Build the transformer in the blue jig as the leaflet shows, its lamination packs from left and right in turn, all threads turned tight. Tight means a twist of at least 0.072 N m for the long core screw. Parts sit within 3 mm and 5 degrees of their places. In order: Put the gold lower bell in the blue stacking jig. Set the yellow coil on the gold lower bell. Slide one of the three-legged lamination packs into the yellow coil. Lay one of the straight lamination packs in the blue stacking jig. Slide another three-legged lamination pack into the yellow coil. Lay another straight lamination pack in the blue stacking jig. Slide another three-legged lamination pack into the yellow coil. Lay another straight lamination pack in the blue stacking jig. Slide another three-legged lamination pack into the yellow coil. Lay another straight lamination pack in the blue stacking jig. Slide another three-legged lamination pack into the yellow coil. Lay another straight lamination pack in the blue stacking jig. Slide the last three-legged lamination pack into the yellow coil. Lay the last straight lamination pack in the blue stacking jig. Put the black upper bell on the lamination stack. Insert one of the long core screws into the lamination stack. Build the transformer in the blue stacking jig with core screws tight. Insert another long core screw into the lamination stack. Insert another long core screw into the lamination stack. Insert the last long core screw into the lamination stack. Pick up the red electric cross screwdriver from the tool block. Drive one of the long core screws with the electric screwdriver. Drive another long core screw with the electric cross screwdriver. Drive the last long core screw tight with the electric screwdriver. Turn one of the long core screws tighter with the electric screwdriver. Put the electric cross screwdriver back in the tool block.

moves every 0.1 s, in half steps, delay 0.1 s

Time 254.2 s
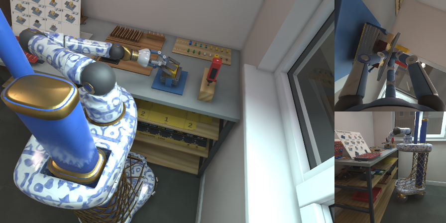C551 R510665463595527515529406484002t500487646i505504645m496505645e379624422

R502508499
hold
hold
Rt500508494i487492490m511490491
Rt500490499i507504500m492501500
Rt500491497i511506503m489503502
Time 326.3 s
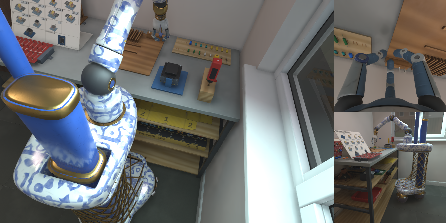C551 R501666527509596527410496543019t500483647i515508646m485509647e475571440

R465508614512476492500
R468508607510478493500
R472508593509482492500
R480506571508486494500
R486504548507490496500
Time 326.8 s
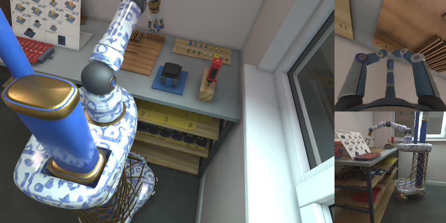C551 R493668553509594534403500526019t500483647i515508646m485509647e472592453

R495502525
hold
hold
hold
hold
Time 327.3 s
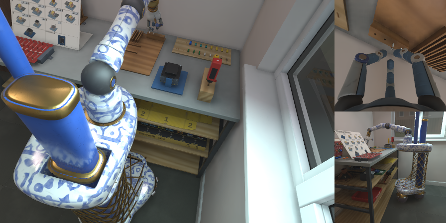C551 R492669556509593536403500523019t500483647i515508646m485509647e471596455

R499510503
R499522503
R499532503
R499530503
R499526503
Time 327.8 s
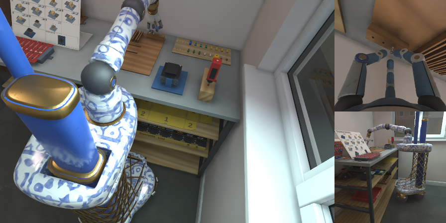C551 R492674557509593536403500523019t500483647i515508646m485509647e471599456

R500520500
R500510500
hold
R500500500
hold
Rt500503500i498500501m502498500
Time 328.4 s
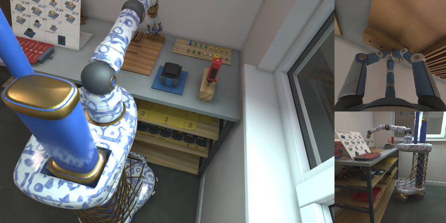C551 R492677557509593536403500523019t500483647i515508646m485509647e471601456

Rt500505500i496498500m504497500
Rt500505500i496498500m504497500
Rt500505500i496497500m505497500
Rt500505500i496498500m505498500
Rt500505500i496498500m505498500
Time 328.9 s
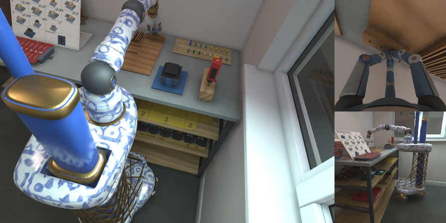C551 R492677557509593536403500523006t500490647i510506647m490505647e471601456

Rt500505500i499500500m505497500
Rt500503498i495497497m505497497
Rt500506495i489493493m510494492
Rt500509493i485491490m514492489
Ri487492492m513494492
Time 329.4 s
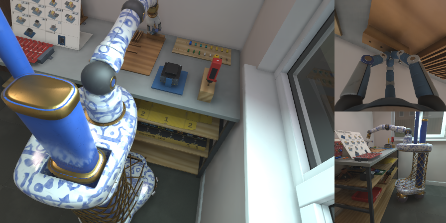C551 R492677557509593536403500523000t500493645i508505645m493503645e471601456

Rt500507497i490494495m510497495
Rt500505498i493494496m508498496
hold
hold
R500484500t500504498i495496497m506499497
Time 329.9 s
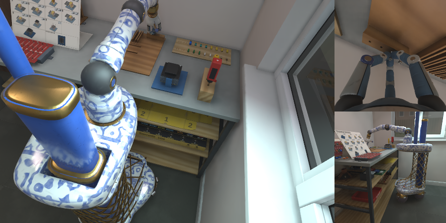C551 R492677557509593536403500523000t500493646i508505646m493503646e471601456

R500468500t500502499i496496498m504500498
R502454499i497497498m503500498
R503452493501504502500t500501499i498497499m503500499
R506462477499514506500t500502499
R511478455497526509500m502499499
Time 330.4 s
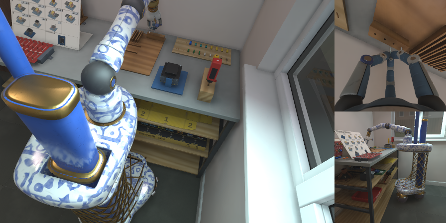C551 R492668556509593536403499526001t500492646i509505646m494504646e471596455

R517488431493540514500i497498499m501499499
R521488412490552518500
R525486400490560521500
R528486393491564523500t500501500i498498499m501500500
R528486390490566521500m501500500e495432453
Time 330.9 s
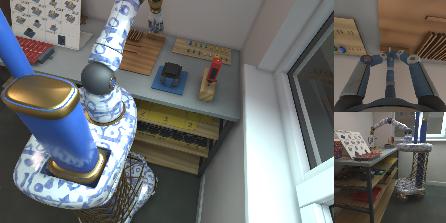C551 R498664532508596527427487568002t500492646i509505646m493504646e473573443

R528486390488566522500m500499500e494440454
R527486391489566519500t500502499
R528488390487568516500
R528488390487568513500
R528486393486568512500
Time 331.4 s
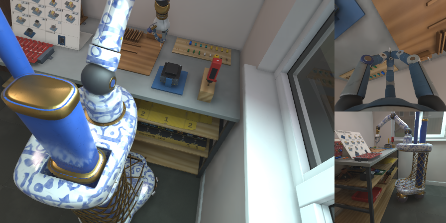C551 R505661504505599514481487597002t500492646i509505646m493504646e470559431

R529486392486568512500
R528486393485566510500
R526490401487560509500
R523494415488554508500
R517504438492540506500
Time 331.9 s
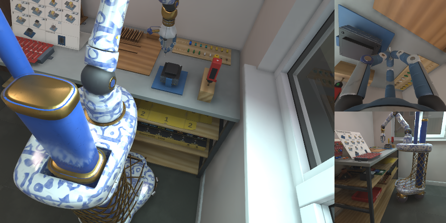C551 R511658479502600504532496595002t500492646i509505646m493504646e469552423

R511510462495524503500
R503508483497510502500
hold
hold
hold
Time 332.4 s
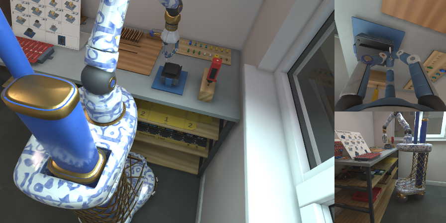C551 R513659472500600500547500589002t500492646i509505646m493504646e469551421

R502502499501500497500i497498498m501500499
R503506498503500493500i496497498
R503506498504500492500t500503499
R501504497506500494500
R501502497
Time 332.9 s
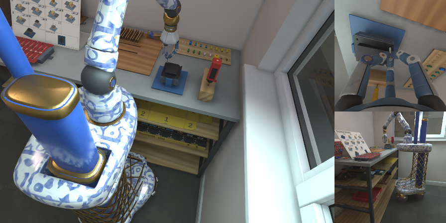C551 R513660472504600503546496588001t500492646i508504646m493504646e468550420

hold
hold
hold
R500502500
R497506499
R497506499
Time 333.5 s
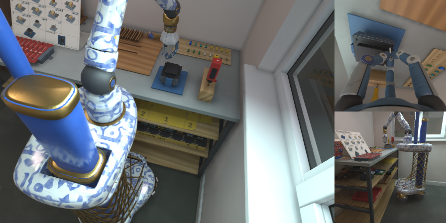C551 R513661472504600503546495588001t500492646i508504646m493504646e468550420

R497504499
R500502500
R501504502
hold
R502502499
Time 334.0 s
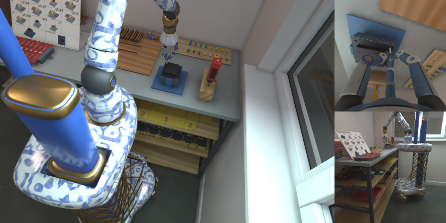C551 R513662472504600503546495588001t500492646i508504646m493504646e468550421

R501504497
R500506500
hold
hold
hold
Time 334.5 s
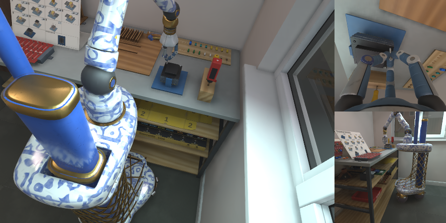C551 R513663472504600503546495588001t500492646i508504646m493504646e469551421

R499500498
R501502497
R502506499
R502508499
R500510500499500503500
R500510500
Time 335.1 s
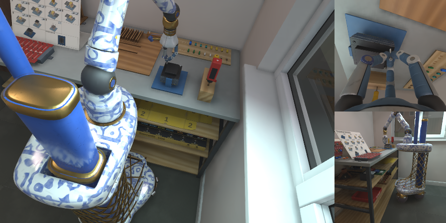C551 R513665471504600503546496588001t500492646i508504646m493504646e469551422

R503510501499500503500
R501510502
R500510500t500503498i497498498m501498499
R500510500
R500510500
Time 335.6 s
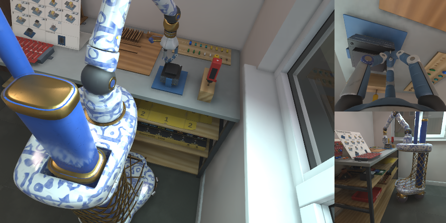C551 R513667472502600503547496588001t500492646i508505646m492504646e471552423

R500510500
R499510498
hold
R502502499
hold
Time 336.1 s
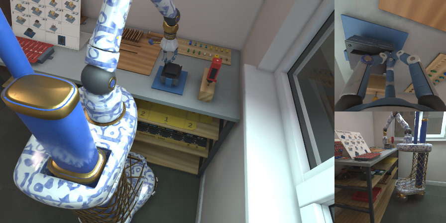C551 R513669471502600503547496588001t500492646i508505646m492504646e471553424

hold
Rt500502499m501500500
Rt500501500i499499500
Rt500499500i501500500m499500500
Rt500499500i501501500m499500500
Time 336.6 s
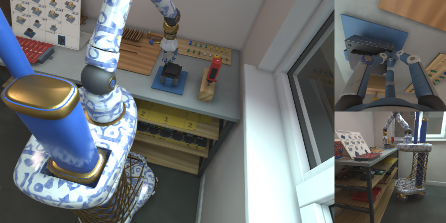C551 R513669471502600503547496588002t500492646i509505646m492504646e471553424

Rt500498500i502501500m498501500
Rt500497500i502501500m497501500
Rt500493500i505503500m494503500
Rt500493500m494503500
hold
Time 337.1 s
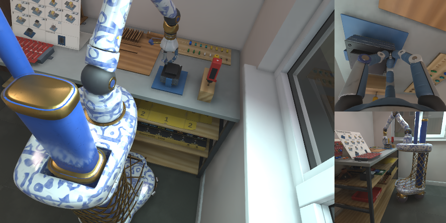C551 R513669471503600503547496588014t500485646i513508646m487507646e471553424

hold
hold
Ri501500500
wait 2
R499500503496500505500m500501500
R501500504494500506500t500503499i495498498m504498498
R501500504t500501500i499499500m501500500
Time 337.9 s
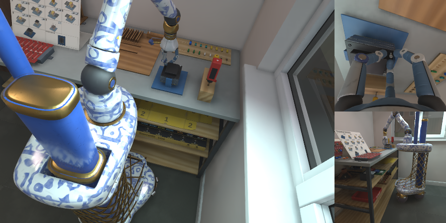C551 R513669472501600501547499588018t500483646i515508646m485508646e472554425

R501498502498500501500i499499500m501500500
Rt500503499i497498499m503498499
R500500500t500499501i501501501m499501501
Rt500502499i497498499m503498499
R495500496t500499501i501501501m499501501
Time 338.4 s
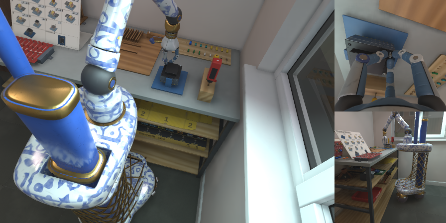C551 R513669472500600500547500588013t500485646i512507646m487507646e472555425

R493500493t500503499i496498498m503498499
R497500492t500500501i501501501m499500501
R504498495t500502499i497499499m502499499
R508498497t500499501i502501501m499501501
R508500502
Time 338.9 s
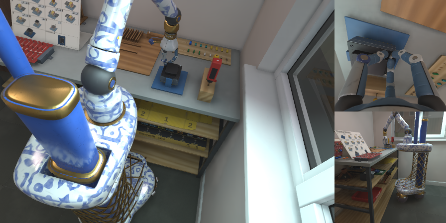C551 R513669471500600500547500588010t500487646i511507646m489507645e472554425

R508500504i502501501m497500502
R504500507m499500501
R503500508
R498500508
R496500508
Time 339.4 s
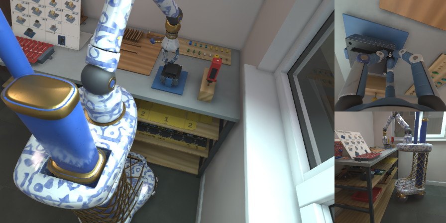C551 R514669472500600500547500588014t500485647i513507647m487508647e473555425

R493500504
R491500501
R492500498
R494498494
R497498492
